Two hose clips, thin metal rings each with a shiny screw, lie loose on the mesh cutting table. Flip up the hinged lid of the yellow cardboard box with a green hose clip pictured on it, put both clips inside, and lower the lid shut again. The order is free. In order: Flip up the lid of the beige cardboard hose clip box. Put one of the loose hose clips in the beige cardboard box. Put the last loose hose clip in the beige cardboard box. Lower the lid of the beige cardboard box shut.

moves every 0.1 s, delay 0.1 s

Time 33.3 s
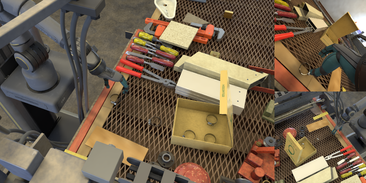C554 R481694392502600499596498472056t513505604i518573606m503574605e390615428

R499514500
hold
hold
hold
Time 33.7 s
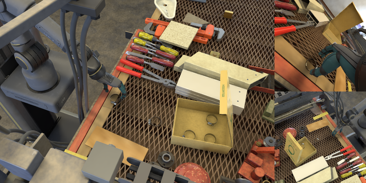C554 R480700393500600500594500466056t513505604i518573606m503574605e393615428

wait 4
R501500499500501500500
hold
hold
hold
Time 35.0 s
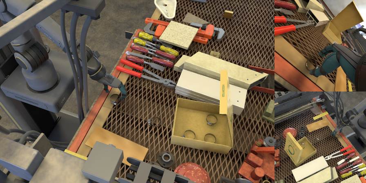C554 R480702393500600500594500465056t513505604i518573606m503574605e394615427

R500519500
R500517500
R500512500
hold
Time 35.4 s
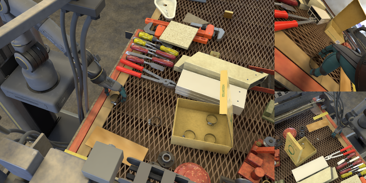C554 R480708393500600500594500465056t513505604i518573606m503574605e397615425

R500502500
hold
hold
Rt500506500i500495500m500494500
Rt500511500i500490500m500489500
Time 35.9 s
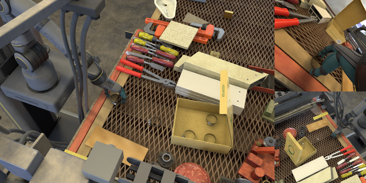C554 R480709393500600500594500465056t513505604i518573606m503574605e397615425

Rt500512500i500489500m500488500
Rt500511500i500488500m500489500
Rt500501500i500498500m500499500
Rt500505499i500498499m500500499
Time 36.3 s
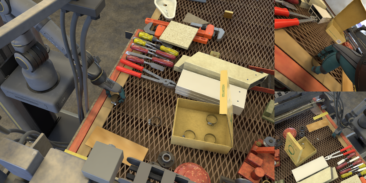C554 R480709393500600500594500465036t513514605i518563606m503563606e397615425

Rt501507499
Ri500497499m500499499
R500496499t500508499i500494499m500496499
R500488499m500495499
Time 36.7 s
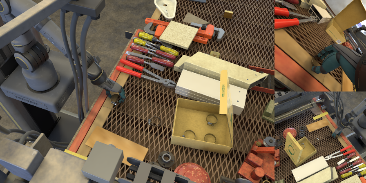C554 R480709393500600500594500465037t513515605i518564605m503564605e397615425

R501474499
R501458500
R507448498
R518445494
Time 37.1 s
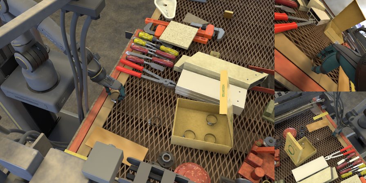C554 R480701393500600500594499465036t513515605i518563605m503563605e392615429

R533454489500500499500
R549470484499500498500
R560486480499500497500
R567496479499500497500
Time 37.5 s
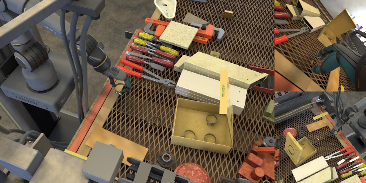C554 R490687390501600499594499465036t513515605i518563605m503563605e398615425

R570501478499501496500t501510498i499494499
R571502478t501511498
R571503478499501496500i499493499
R570503478498500496500t501511498
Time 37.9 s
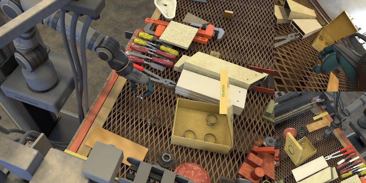C554 R509686385504600499593496465035t513515604i518563605m503563605e411617416

R570503478498500496500
R570503478498500496500
R570503478498501496500
R569503478498501495500
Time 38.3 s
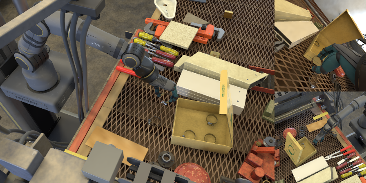C554 R531687378506600497593493464035t513515604i518563605m503563605e429626408

R562502481
R549502485
R532502490499500497500
R517501495
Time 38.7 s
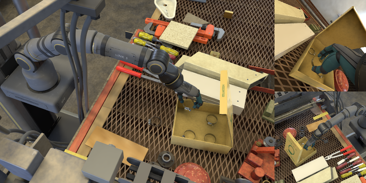C554 R551688372510599496593490464035t513515604i518563605m503563605e446644404

R507500497
Rt500507499i500495500
hold
Ri500495499
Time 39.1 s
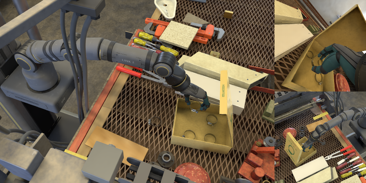C554 R555688371511599496592488464035t513515604i518563605m503563605e450651403

Rm501497500
hold
hold
R499499500
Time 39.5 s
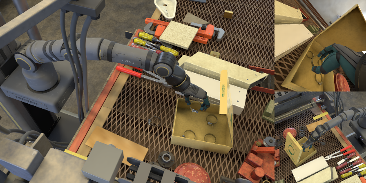C554 R555688371512599496592488464036t513515604i518563605m504563606e450651403

hold
hold
hold
R500505500500500501500
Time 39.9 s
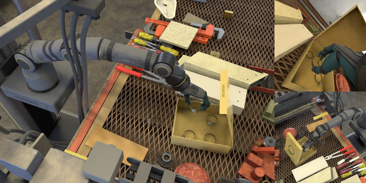C554 R555688371512599495592487464036t513515604i518563605m504563606e450650403

R500512500501500502500
R500525500501500503500
R500535499502500504500
R500540499
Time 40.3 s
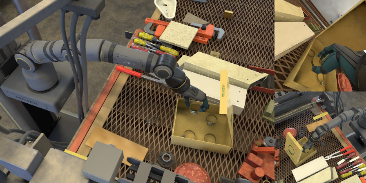C554 R555694371509600496593490464036t513515604i518563605m504563606e451652403

R500539499501500503500
R500532500
R500524500
R500514500
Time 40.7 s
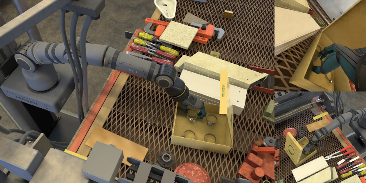C554 R555704371507600497593493464036t513515604i518563605m504563606e452655402

hold
Rt501508499
hold
hold
Rt501504500i500498500m500498500
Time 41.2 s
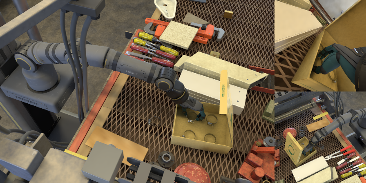C554 R555707371506600497593493464036t513515604i518563605m504563606e452656402

Rt499500500i500499500m500500501
Rt500499500i500501500m500501500
Rt500499500i500502500m500502500
R499500500t500498500i500503500m500503499
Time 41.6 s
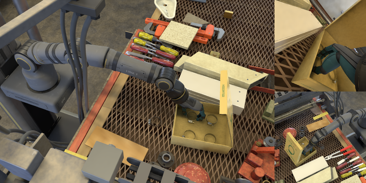C554 R555707371507600497593493464039t513513605i518564605m504564606e452656402

Rt500497500i500503500m500503500
Rt500493500i500507500m500508500
Ri500507500m500507500
hold
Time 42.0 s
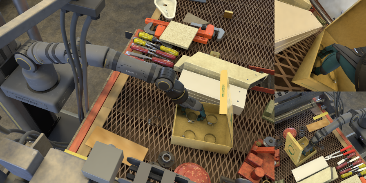C554 R555707371507600497593493464048t513509605i518569605m504570606e452655402

hold
R500495499
R500487499
R500474499
R499459500
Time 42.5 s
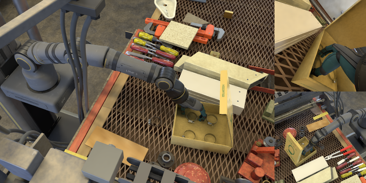C554 R555705371507600497593493464054t513506605i518573605m504573606e452655402

R493450499501503500500
R482448498501508501500
R470458496502514501500
R460473494502519502500
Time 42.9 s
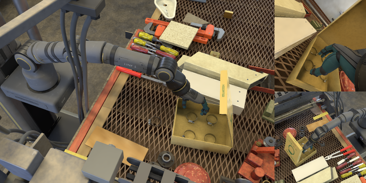C554 R554693371506600498592493461055t513506605i518573605m504573606e451652403

R453486492502523502500
R449494491502524503500
R448500491502525503500
R448505491502525503500
